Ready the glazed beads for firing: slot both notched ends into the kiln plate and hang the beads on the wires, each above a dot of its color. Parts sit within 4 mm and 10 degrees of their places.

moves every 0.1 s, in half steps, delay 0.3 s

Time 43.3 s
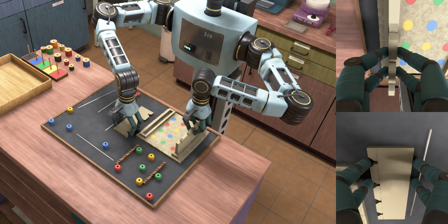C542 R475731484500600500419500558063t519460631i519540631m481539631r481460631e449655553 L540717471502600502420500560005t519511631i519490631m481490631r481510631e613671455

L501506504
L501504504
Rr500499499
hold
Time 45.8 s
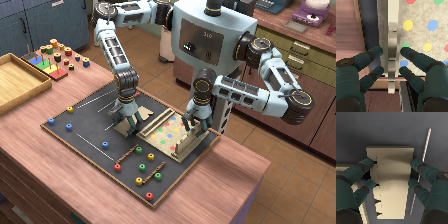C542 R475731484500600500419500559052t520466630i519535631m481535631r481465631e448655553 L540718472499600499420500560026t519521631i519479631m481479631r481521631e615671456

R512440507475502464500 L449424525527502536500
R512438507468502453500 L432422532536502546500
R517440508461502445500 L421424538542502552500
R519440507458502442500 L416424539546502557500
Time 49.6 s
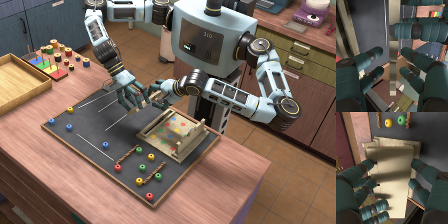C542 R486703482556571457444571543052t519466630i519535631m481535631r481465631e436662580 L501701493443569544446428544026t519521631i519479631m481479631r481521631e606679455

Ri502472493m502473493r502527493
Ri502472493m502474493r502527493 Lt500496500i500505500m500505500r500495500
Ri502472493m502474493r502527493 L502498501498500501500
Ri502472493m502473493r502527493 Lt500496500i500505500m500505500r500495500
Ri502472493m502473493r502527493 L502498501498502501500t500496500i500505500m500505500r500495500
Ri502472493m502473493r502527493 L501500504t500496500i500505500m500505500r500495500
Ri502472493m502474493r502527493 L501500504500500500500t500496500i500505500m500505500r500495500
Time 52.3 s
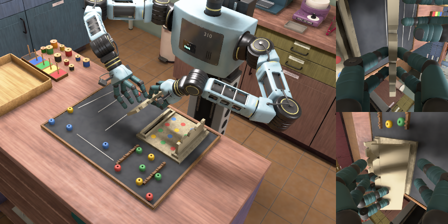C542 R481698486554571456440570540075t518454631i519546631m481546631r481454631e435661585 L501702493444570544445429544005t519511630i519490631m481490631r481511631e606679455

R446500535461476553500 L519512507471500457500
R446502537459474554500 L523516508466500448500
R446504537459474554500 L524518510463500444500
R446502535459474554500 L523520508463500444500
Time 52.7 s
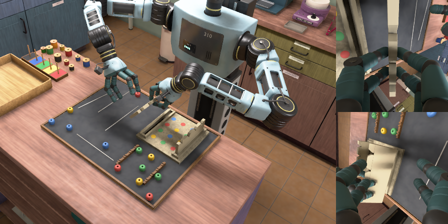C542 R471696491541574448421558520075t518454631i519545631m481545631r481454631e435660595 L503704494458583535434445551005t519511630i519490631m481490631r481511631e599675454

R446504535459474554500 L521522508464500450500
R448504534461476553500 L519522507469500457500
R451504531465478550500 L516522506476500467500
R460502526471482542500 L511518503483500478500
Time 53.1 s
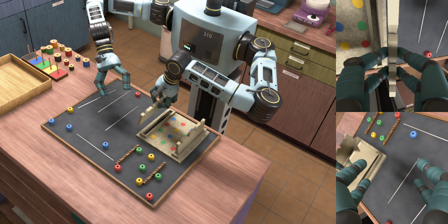C542 R461697496527571435405532495075t518454631i519545631m481545631r481454631e436662608 L508708495487598517422479559005t519511630i519490631m481490631r481511631e584668454

R470502519478486531500 L509514502490500486500
R483500513485490519500 L506510500
R493500506
hold
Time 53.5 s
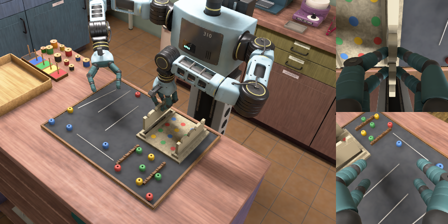C542 R453698501518564425402505481075t518454631i519545631m481545631r481454631e439664619 L510712495503600506420499561005t519511630i519490631m481490631r481511631e576666456

hold
hold
hold
hold
R506498500 L504496501
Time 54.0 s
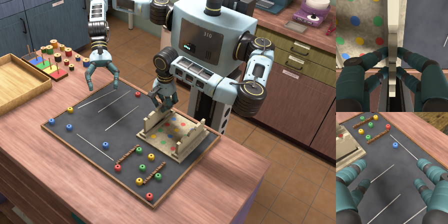C542 R452698502518562423402500478075t518454631i519545631m481545631r481454631e440664620 L510713495504600505421500561005t519511630i519490631m481490631r481511631e575666457

R506498498 L504494501
R506498498
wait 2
L502500499
L504504499
L504510499499500502500
L504514499
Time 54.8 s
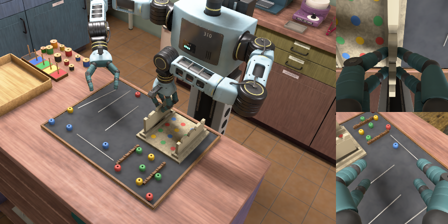C542 R452698501518562423402500478075t518454631i519545631m481545631r481454631e440664620 L510713495504600505421500561005t519511630i519490631m481490631r481511631e575666457

L501514498
L501512498
L499508496
L499506496
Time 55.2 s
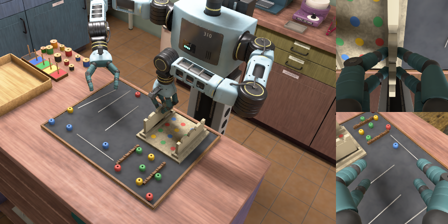C542 R452698501518562423402500478075t518454631i519545631m481545631r481454631e440664620 L510715495503600505421500561005t519511630i519490631m481490631r481511631e576667456

L499504498499500502500
L502502499497500503500
L504502501495500506500
L504502501495500506500
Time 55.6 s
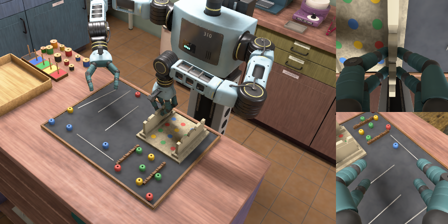C542 R452698501518562423402500478075t518454631i519545631m481545631r481454631e440664620 L510717494503600505421500561005t519511630i519490631m481490631r481511631e576668456

L505504503495500506500
L505504503495500504500
L505506503495500504500
L505506503
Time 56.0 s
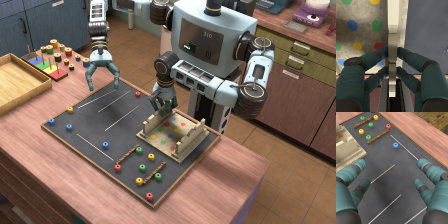C542 R452698501518562423402500478075t518454631i519545631m481545631r481454631e440664620 L510718494501600503421499561005t519511630i519490631m481490631r481511631e576668456

L502506501
L502504501
L502502501498500501500
hold
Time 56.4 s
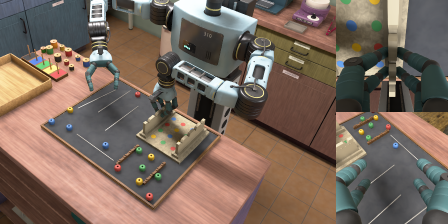C542 R452698501518562423402500478075t518454631i519545631m481545631r481454631e440664620 L510719494499600501421499561005t519511630i519490631m481490631r481511631e577668456

hold
Lt500486493m500523486
hold
hold
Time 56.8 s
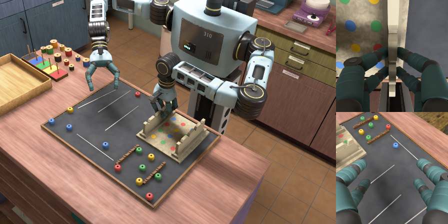C542 R452698501518562423402500478075t518454631i519545631m481545631r481454631e440664620 L510720494499600500421500561005t519511630i519490631m481490630r481511631e576668456

Rt500513500i500488500m500488500r500512500 Lt500493497i500512494m500512494r500487494
R504498501500502500500 L504498501500502500500t500500501i500499500m500500501r500501500
Rt500513500i500488500m500488500r500512500 Lt500502500i500498500m500498500r500502500
Rt500512500i500488500m500488500r500512500 L502496501t500504500i500496500m500496500r500504500
Rt500501500i500497500m500497500r500503500 L502490499t500508500i500491500m500491500r500508500
Rt500507499i500488498m500488498r500512498 L502482499501498502500t500508500i500491500m500491500r500508500
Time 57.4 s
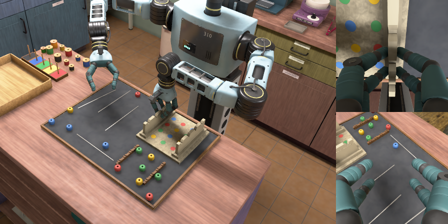C542 R452698501517562423402501479052t518467631i519535631m481535631r481465631e440664620 L510720494499600500421500561009t519513631i519488631m481488631r481513631e577668456

Rt500504500i500495500m500495500r500505500 L504468499t500505500i500494500m500494500r500506500e500482500
R504498499501498502500r500505500 L505458494500494500500t500502500r500502500e503472497
R510498493501496502500t500505499i500491498m500491498r500509498 L507452481500486500500e510472497
R518500482501492502500t500500501i500499500m500499500r500501500 L510458464500476500500
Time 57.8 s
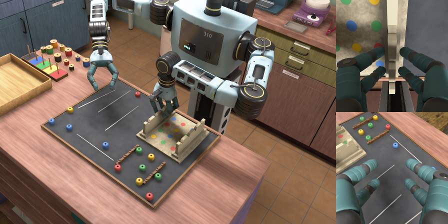C542 R452698501517562423402501479034t518474630i519525631m481525631r481475630e440664620 L510717494499600500421499561025t519521631i519480631m481480631r481520631e577667456

R532498466501488502500i500501500m500501500e485494456 L514468440500460500500e517492495
R545498449502482501500t500498501r500496501e479492435 L518480420500446500500e545492491
R561498432503478503500e478492411 L522492404500436500500
R574498418505472503500e478494390 L523496395500430500500
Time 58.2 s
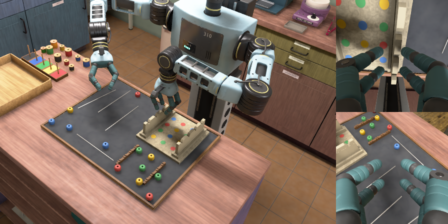C542 R454698500519562424403500476028t518477631i519521630m481521630r481479630e439664619 L511711491499600500416499554026t519521631i519479631m481479631r481521631e578664456

R582498409505468503500e484494375 L523498393500428500500
R585498406505466503500e493496369 L522498391500426500500
R586498404503466503500e504498365 L522500389500428500500
R588498403503466503500e515500366 L521500387500428500500
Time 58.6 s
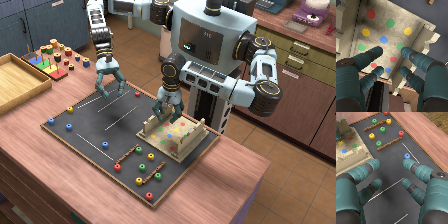C542 R466698486530564429408500461032t518475631i519524631m481524631r481476631e435663600 L514709472499600500401499514026t519521631i519479631m481479631r481521631e588663454

R590498403503466503500 L523500387499428498500
R588500403503466503500 L522500385498428499500
R585502406503468503500 L523500387498428499500
R579508414503470503500 L522502389498430501500
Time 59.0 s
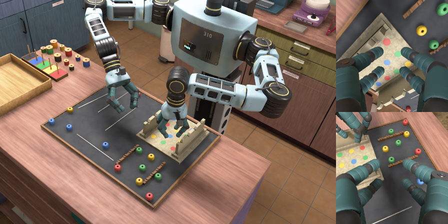C542 R478698472541567437416499445032t518475631i519524631m481524631r481476631e435662583 L517709456499600501403500477026t519521631i519479631m481479631r481521631e593663453

R570520425503474503500 L519508401498434501500
R557532439502478501500 L517512416498442501500
R543548454501484502500 L511514438498456499500
R530560468500488500500 L507510460498470499500
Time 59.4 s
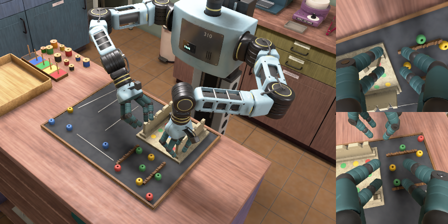C542 R494699455551570449430500429032t518475631i519524631m481524631r481476631e445664557 L521710434500600501423500436026t519521631i519479631m481479631r481521631e595663453

R521570479501492502500 L503506480
R514572485500492500500
R512566490
R510556491498496501500
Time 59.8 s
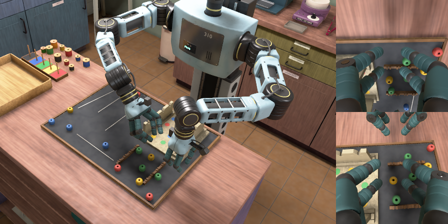C542 R500707448555570455436500423032t518475631i519524631m481524631r481476631e451668549 L523712426500600500438501422026t519521631i519479631m481479631r481521631e594664453

R507542494
R505530496501498502500
R502516501
hold
